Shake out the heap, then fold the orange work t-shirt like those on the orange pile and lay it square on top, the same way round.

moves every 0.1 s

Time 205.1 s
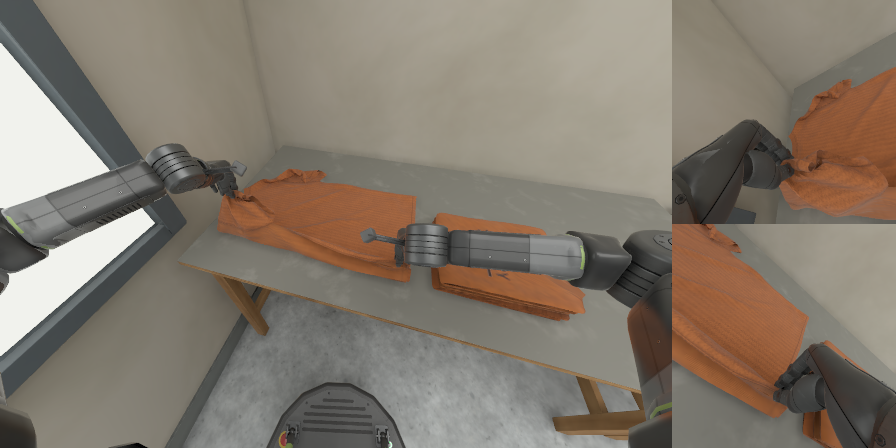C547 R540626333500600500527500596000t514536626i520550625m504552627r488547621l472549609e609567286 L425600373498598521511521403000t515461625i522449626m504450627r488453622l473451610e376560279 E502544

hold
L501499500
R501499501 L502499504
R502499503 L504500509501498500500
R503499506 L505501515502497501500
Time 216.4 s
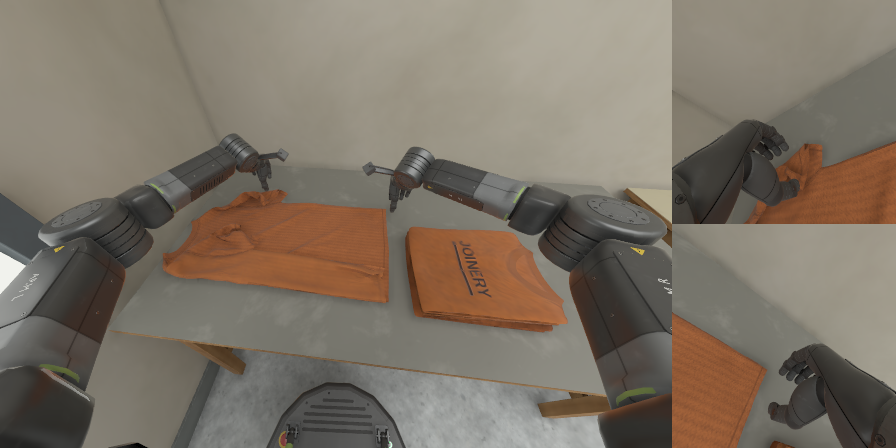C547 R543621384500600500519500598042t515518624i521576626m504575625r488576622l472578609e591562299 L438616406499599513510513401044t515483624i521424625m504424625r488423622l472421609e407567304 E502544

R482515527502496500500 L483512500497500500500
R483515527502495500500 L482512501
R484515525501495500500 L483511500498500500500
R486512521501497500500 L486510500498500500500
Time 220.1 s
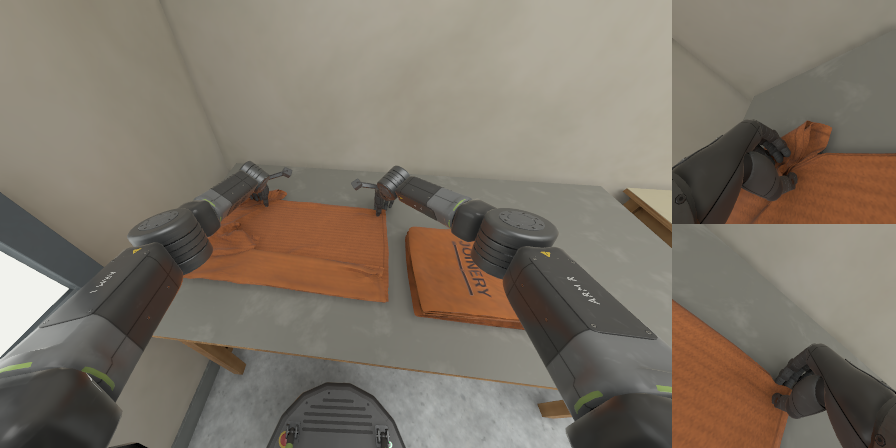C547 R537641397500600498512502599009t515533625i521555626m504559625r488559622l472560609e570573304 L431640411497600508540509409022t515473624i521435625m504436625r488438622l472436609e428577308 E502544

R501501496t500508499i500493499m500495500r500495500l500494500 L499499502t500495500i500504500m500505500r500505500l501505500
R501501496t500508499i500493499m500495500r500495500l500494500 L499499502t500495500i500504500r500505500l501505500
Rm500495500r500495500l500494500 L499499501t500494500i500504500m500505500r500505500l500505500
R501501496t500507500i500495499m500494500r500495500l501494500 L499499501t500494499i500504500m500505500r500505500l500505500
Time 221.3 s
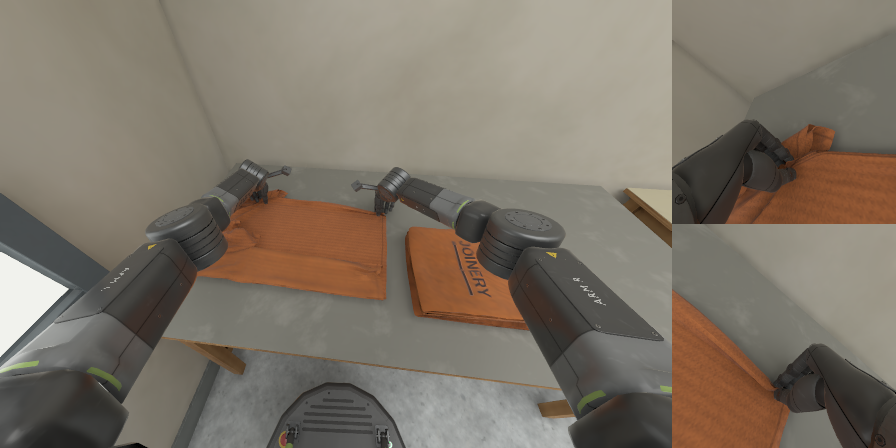C547 R537641395500600499511501599000t515539625i522549625m504550625r488547622l473549609e572573304 L430640413497600508540509409003t515467626i521448626m504451626r487453622l472451609e435575310 E502544

Lt501480494i499508496m501504497
Lt502468489i499512495m501506496
Lt504462483i498515492m501508495
hold
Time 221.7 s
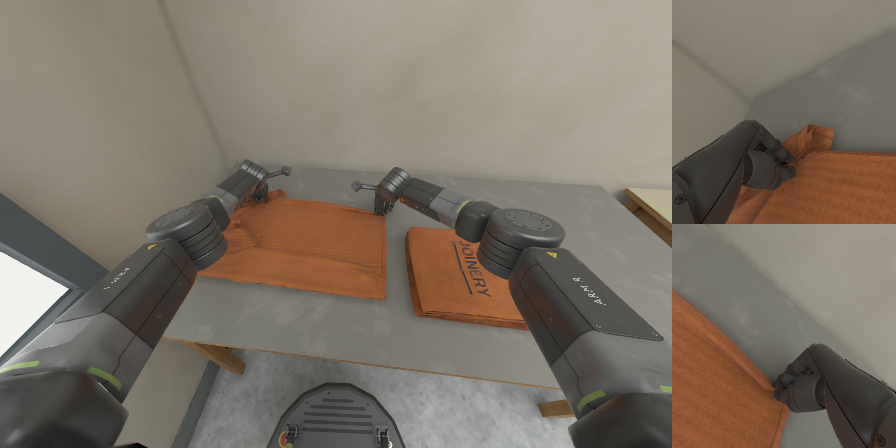C547 R537641395500600499511501599000t515539625i522549625m504550625r488547622l473549609e572573304 L430640413497600508540509409000t517464626i524449626m504451625r487453622l472451609e435575310 E502544

Lt503463483i497517492m501509496
Li494517492
Lm500509496
Li497520492
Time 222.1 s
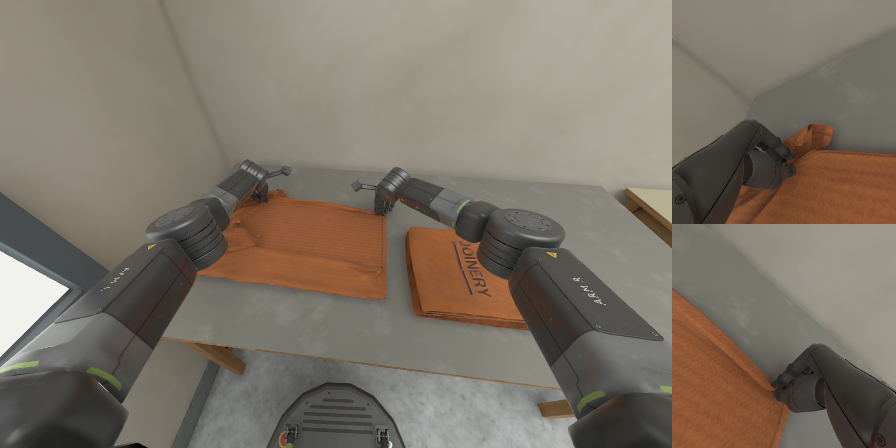C547 R537641395500600499511501599000t515539625i522549625m504550625r488547622l473549609e572573304 L430640413497600508540509409000t517462625i523447626m505452625r487453622l472451609e435575310 E502544

hold
hold
Lt503465484
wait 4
R500500498 L499497498
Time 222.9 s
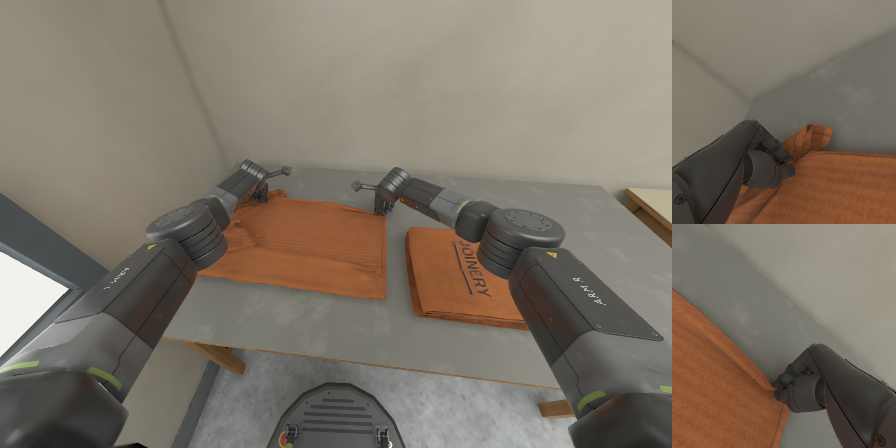C547 R537641395500600499511501599000t515539625i522549625m504550625r488547622l473549609e572573304 L430640413497600508540509409000t516463626i520448626m504453625r487453622l472451609e435575310 E502544

R500498498 L498493497
R500496497 L496487497501501500500
R499494496 L495483496
R499493496501500500500 L495481496501501501500
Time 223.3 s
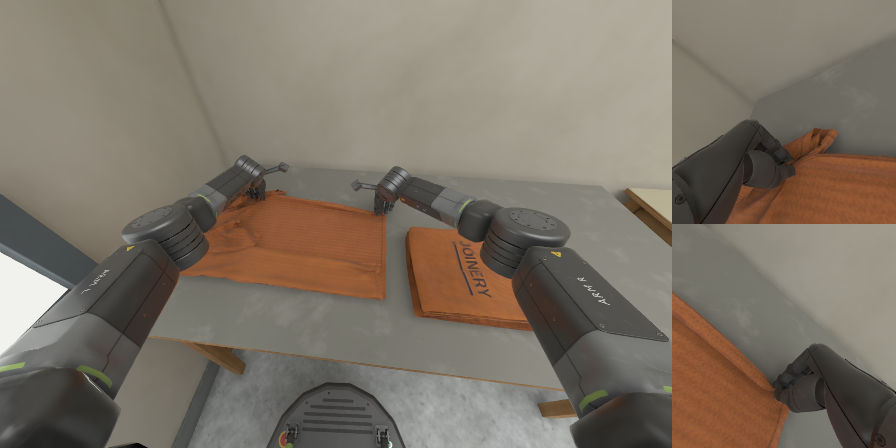C547 R536639394500600499511501599000t515539625i522549625m504550625r488547622l473549609e574573303 L429635412497600509539509408000t516462626i520448626m504453625r487453622l472451609e427575308 E502544

R500493496 L496480496501501501500e483490499
R500494496501500500500 L497480496501502500500
R500494496 L497481497
R500494497 L497485497500501500500
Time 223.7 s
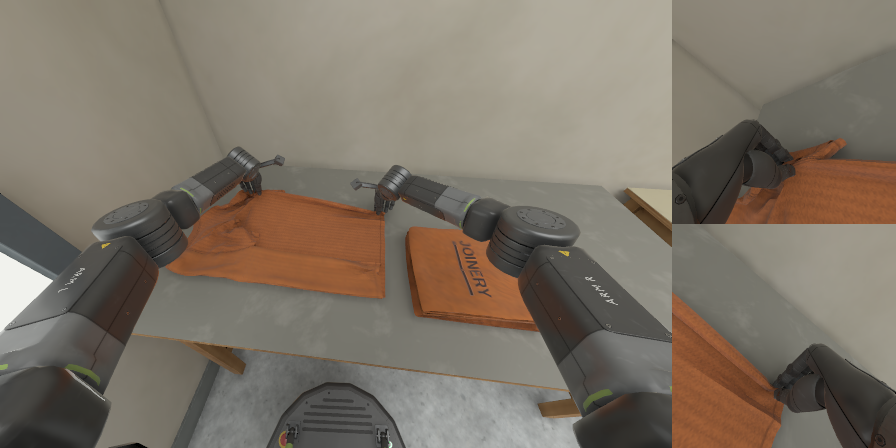C547 R536637393500600500511500599000t515539625i522549625m504550625r488547622l473549609e576571303 L427628411496599510537510408000t516462626i520448626m504453625r487453622l472451609e419571307 E502544

R500495498 L498488498
R500497498
L500497498
hold
hold
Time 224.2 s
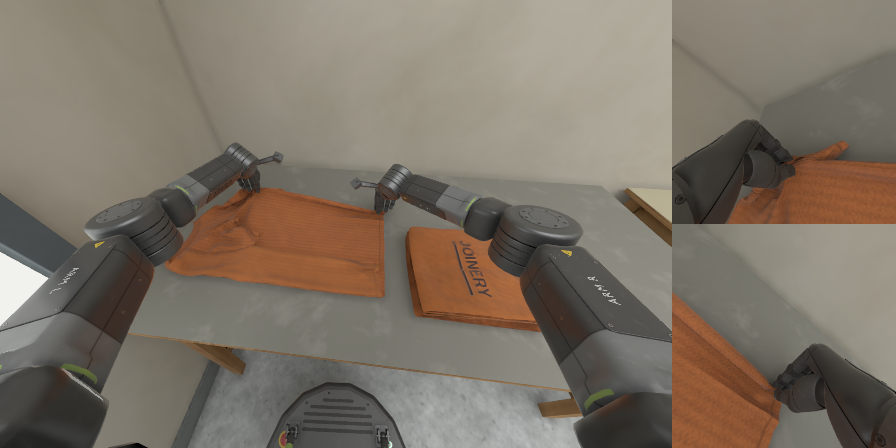C547 R536637393500600500511500599000t515539625i522549625m504550625r488547622l473549609e576571303 L427626411496599510537510408000t516462626i520448626m504453625r487453622l472451609e417570307 E502544

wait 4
L501498498
hold
L500498498
hold
hold
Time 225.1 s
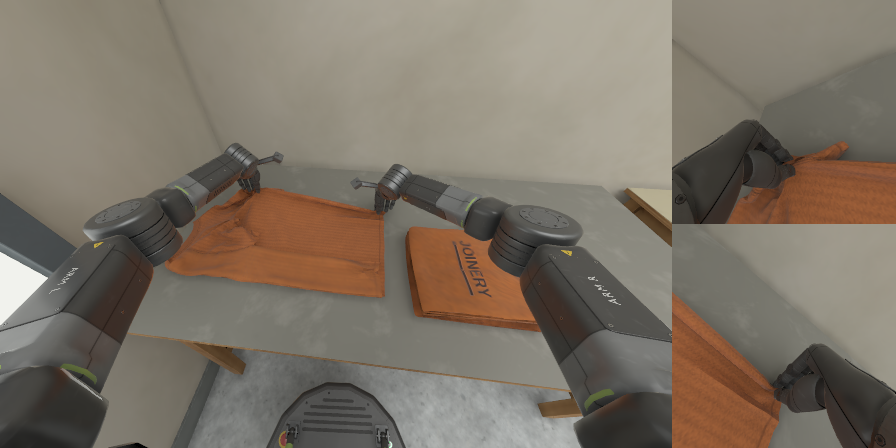C547 R536637393500600500511500599000t515539625i522549625m504550625r488547622l473549609e576571303 L427626411496599510537510408000t516462626i520448626m504453625r487453622l472451609e417570307 E502544

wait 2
L501502499
L502507499
L504512499500499500500
L505515499499498500500
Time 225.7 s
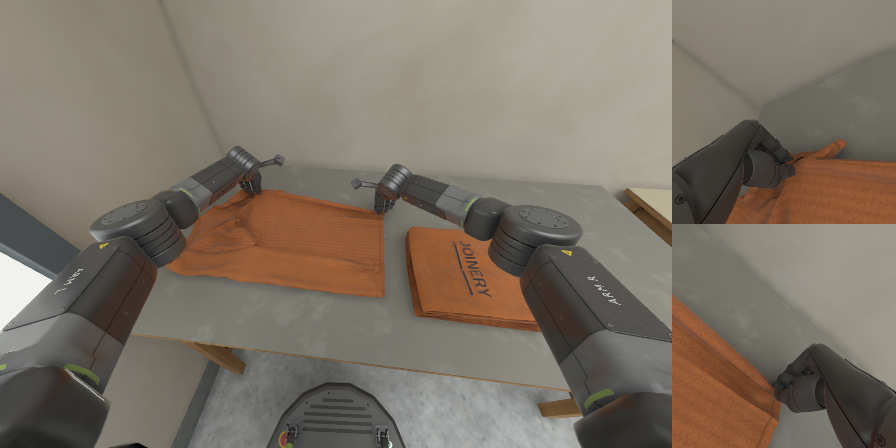C547 R536637393500600500511500599000t515539625i522549625m504550625r488547622l473549609e576571303 L428629411496599509537510408000t516462626i520448626m504453625r487453622l472451609e419571307 E502544

L506516499
L506516498500499500500
L504514498500499500500
L503510498
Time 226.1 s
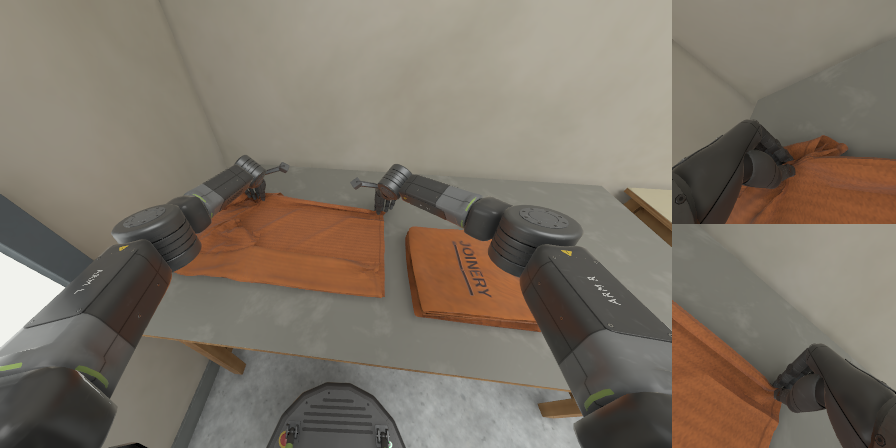C547 R536637393500600500511500599000t515539625i522549625m504550625r488547622l473549609e576571303 L429636411496600508539509408000t516462626i520448626m504453625r487453622l472451609e424574308 E502544

L503504499500499499500
hold
L500498498
hold
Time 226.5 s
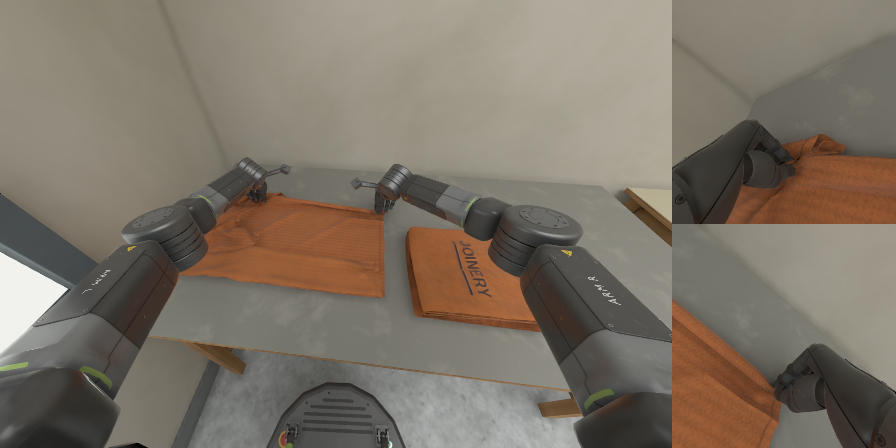C547 R536637393500600500511500599000t515539625i522549625m504550625r488547622l473549609e576571303 L430638411497600508540509409000t516462626i520448626m504453625r487453622l472451609e426575308 E502544

hold
L500497498t503470486i499516493m500505497r500498500l499498500
L500495497t501489495i501501499m500491500r499490501l497489502
L501494497500501500500t499512499i499482500m500479501r499478502l499475501
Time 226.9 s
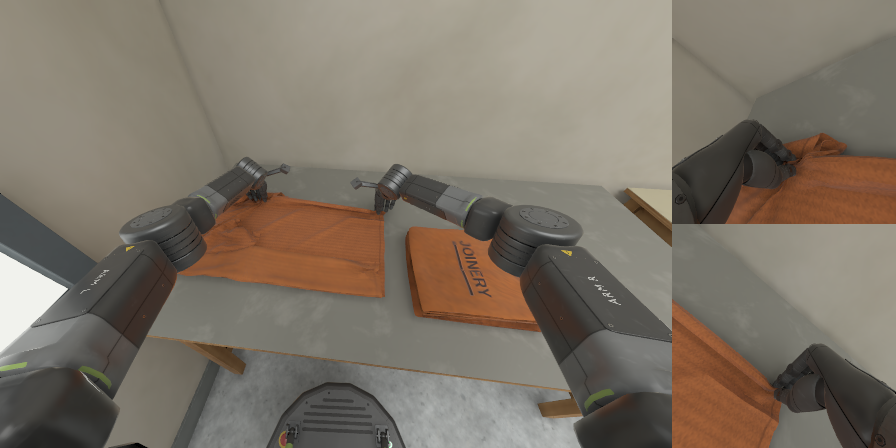C547 R536637393500600500511500599000t515539625i522549625m504550625r488547622l473549609e576571303 L430637411497600508540509409000t517463625i526449626m504452625r487450622l471448610e425575308 E502544

L501493497t498521500i496478501m500475501r500473500l501474500
L501493498500501500500t499526500i497479499m500481500r501478500
L501493498t499515500i499487499m500488500r501490498
L501494498t500504499i499495499r500497499l501497499
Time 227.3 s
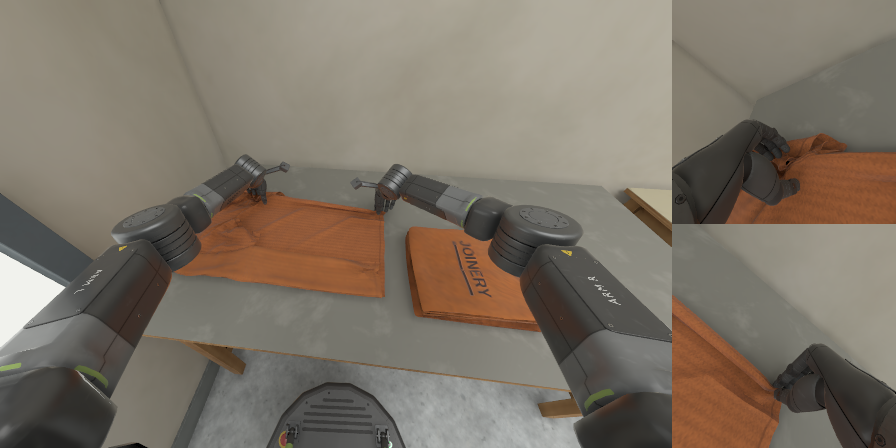C547 R536637393500600500511500599000t515539625i522549625m504550625r488547622l473549609e576571303 L430635411497600508539509408043t515484625i521425626m504426625r487423623l472422610e423574308 E502544

L500494498500501500500r500500499
L500494497
L501494497
L501493497
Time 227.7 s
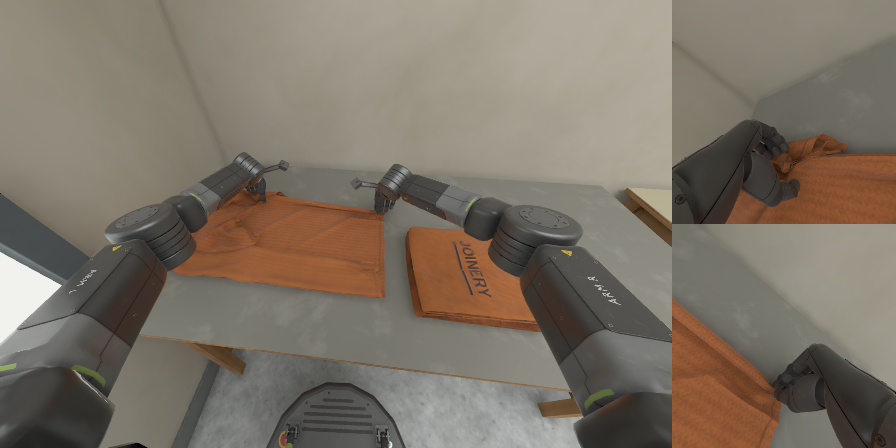C547 R536637393500600500511500599000t515539625i522549625m504550625r488547622l473549609e576571303 L430633410497600508538509408045t515483624i521424626m504424626r487423622l473421609e422573307 E502544

L501493498500501500500
L500494498
L501495498500501500500
L501496498
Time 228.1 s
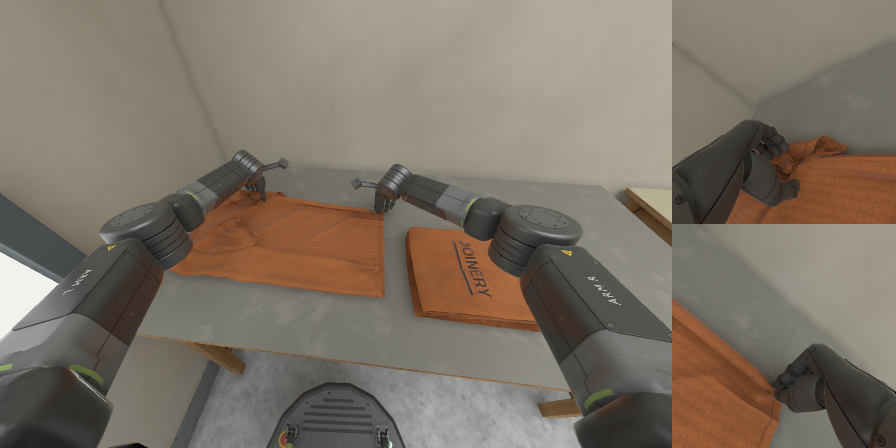C547 R536637393500600500511500599000t515539625i522549625m504550625r488547622l473549609e576571303 L430631410497600508537509407045t515483624i521424626m504424626r487423622l473421609e420573307 E502544

hold
hold
L497497499502502501500t500497500i500504500m500503500r500503500l500503500
L494496500503504501500i500502500m500501500r500505500l500505500
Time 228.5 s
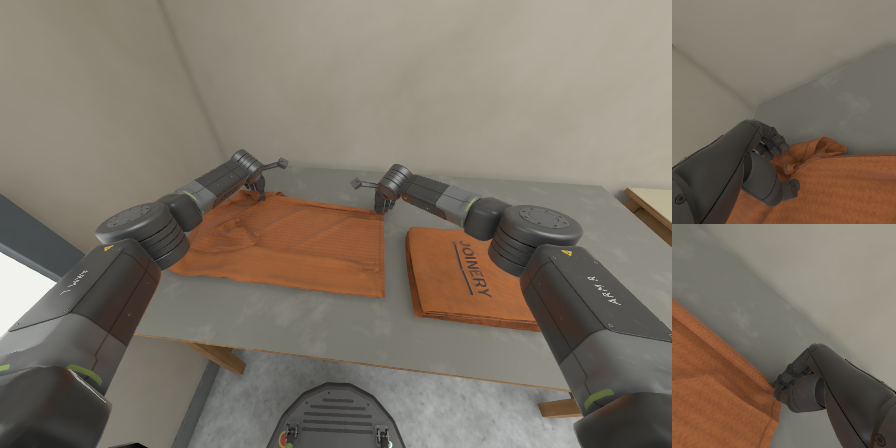C547 R536637393500600500511500599000t515539625i522549625m504550625r488547622l473549609e576571303 L429631410496599510535510407042t515482624i521425626m504425626r487425622l472423609e419572307 E502544

L489496502505506501500t501487498i500507499m500504499
L486496504507508502500t500496500i500503500m500503500
L484497504508509502500t500492499i500506499m500504499
L484497504508510502500t499503501i500499500m500501500
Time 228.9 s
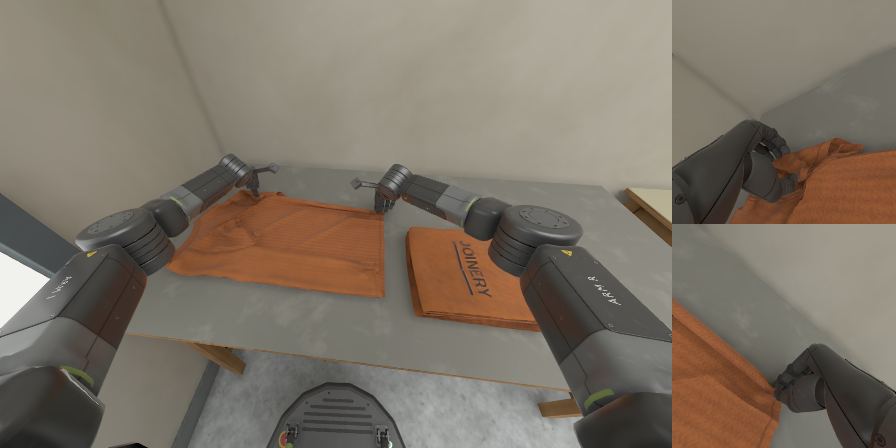C547 R536637393500600500511500599000t515539625i522549625m504550625r488547622l473549609e576571303 L424630413496598519524520405029t515474623i521431625m504429625r487428622l472426609e413574305 E502544

L484499503508510502500i500499500m500501500
L484501503507509502500
L485505503506507501500e496503497
L488508502505505501500
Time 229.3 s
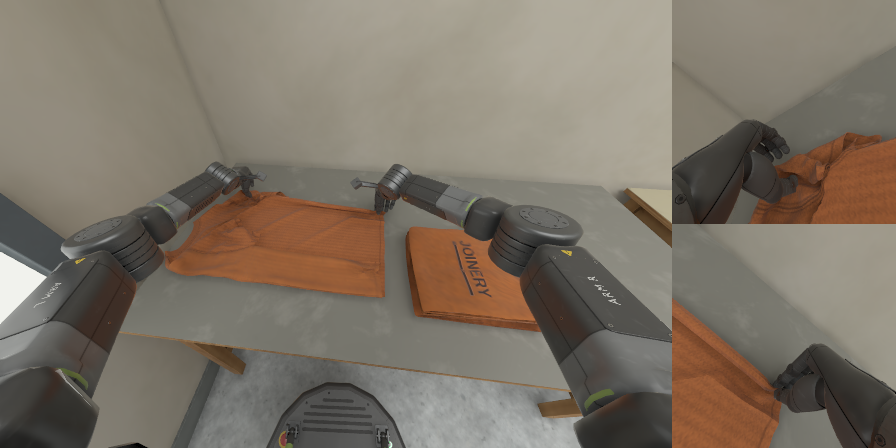C547 R536637393500600500511500599000t515539625i522549625m504550625r488547622l473549609e577571303 L417631415497596528512529405033t515477624i521429625m504429625r487428622l472426609e409575302 E502544

L493513500503504501500
L498515499502502500500
L501513499501501500500
L501508499
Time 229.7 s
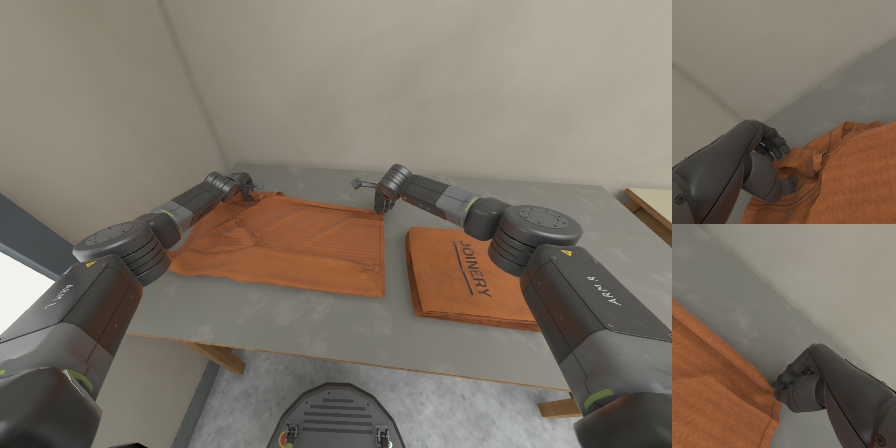C547 R536637393500600500511500599000t515539625i522549625m504550625r488547622l473549609e576571303 L416637416497595531509531405033t515477624i521429625m504429625r487428622l472426609e410578302 E502544

L501504498
hold
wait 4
L501497498
hold
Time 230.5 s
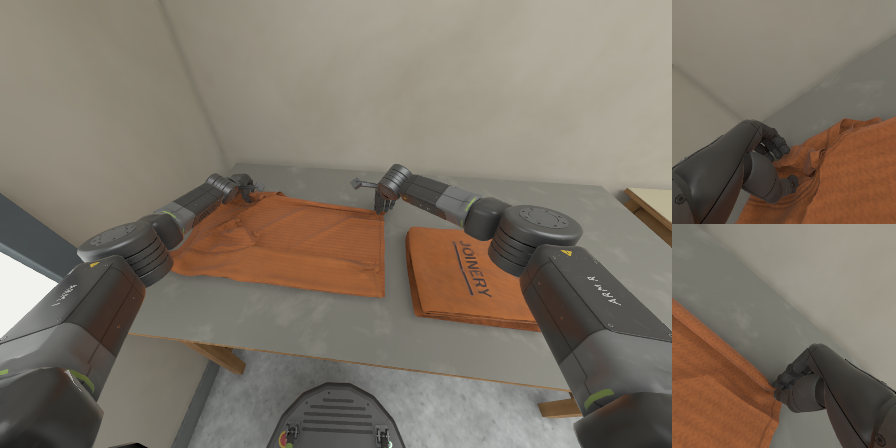C547 R536637393500600500511500599000t515539625i522549625m504550625r488547622l473549609e576571303 L416638416497595531509531405033t515477624i521429625m504429625r487428622l472426609e411579302 E502544

hold
hold
L501498499t500498500i500502500m500503500r500503500l500503500
L501498500t500495500i500504500m500505500r500505500l500505500
L502498501i500504500r500505500l500505500
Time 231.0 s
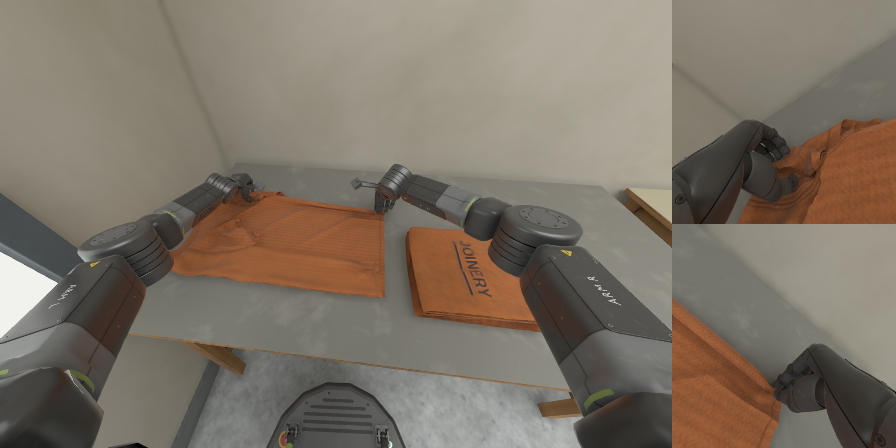C547 R536637393500600500511500599000t515539625i522549625m504550625r488547622l473549609e576571303 L416638416497595531509531405030t515476624i521431625m504431625r487431622l472428609e412579302 E502544

L501498501t500496500i500504500m500505500r500505500l500505500
L501498501t500496500i500504500m500505500r500505500l500505500
L501498501t500496500i500504500m500505500r500505500l500505500
L501499501t500496500i500505500m500505500r500505500l500505500
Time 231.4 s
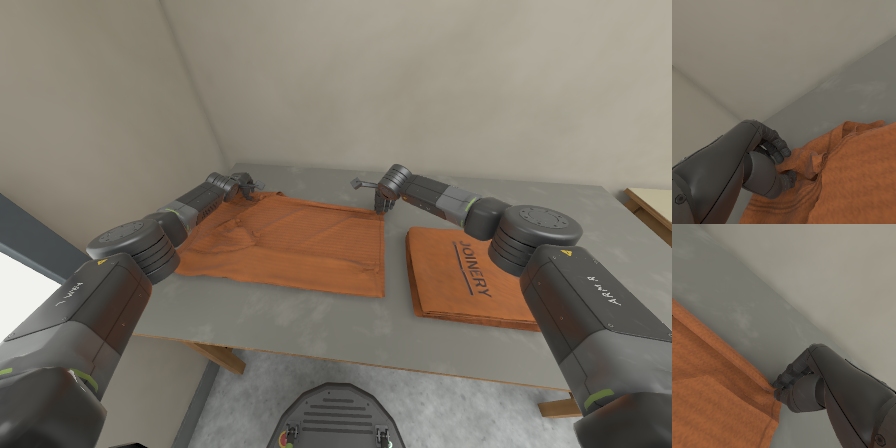C547 R536637393500600500511500599000t515539625i522549625m504550625r488547622l473549609e576571303 L416638417497595531509531405019t515470624i521436625m504437625r487437622l472435609e414579303 E502544

L501499501t500496500i500505500m500505500r500505500l500505500
L501498500t500496500i500505500m500505500r500505500l500505500
L500497500t500496500i500505500m500505500r500505500l500505500
L500498500t500496500i500505500m500505500r500505500l500505500
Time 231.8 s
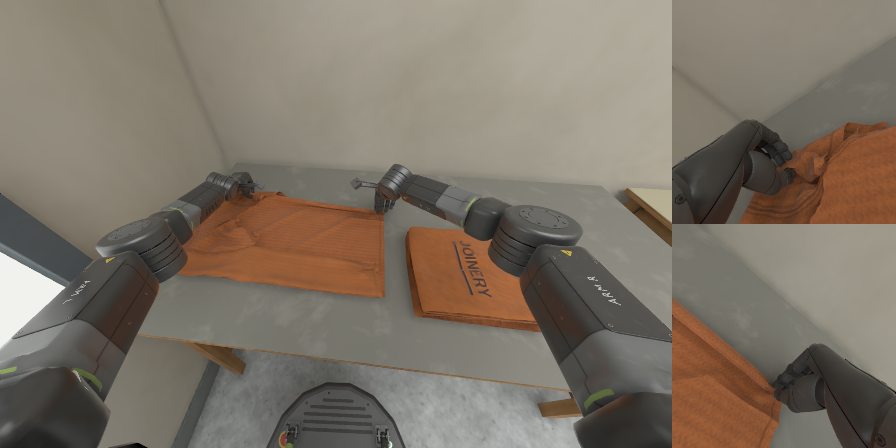C547 R536637393500600500511500599000t515539625i522549625m504550625r488547622l473549609e576571303 L416638418497595531509531405009t515466624i521442625m504443625r487443622l472441609e417578304 E502544

L501498500t500496500i500505500m500505500r500505500l500505500
Lt500496500i500505500m500505500r500505500l500505500
L501498499t500495500i500505500m500505500r500505500l501505500
Lt500495500i500506500m500506500r500505500l501505500
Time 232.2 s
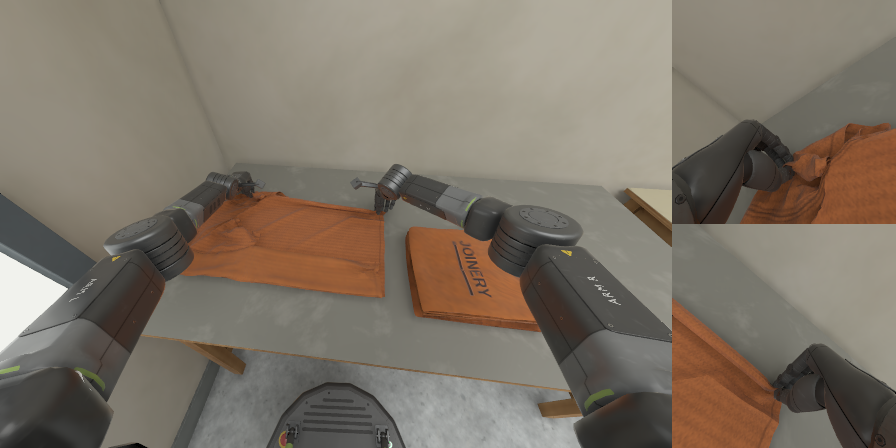C547 R536637393500600500511500599000t515539625i522549625m504550625r488547622l473549609e576571303 L416638419497595531509531405000t515462625i521446626m504448626r487449622l472447609e420578305 E502544

Lt500494500i500506499r500504500l501504500
Lt500493499i500506498l500503500
Lt501483495i499509497m501506497
Lt503472489i498515494m501509495
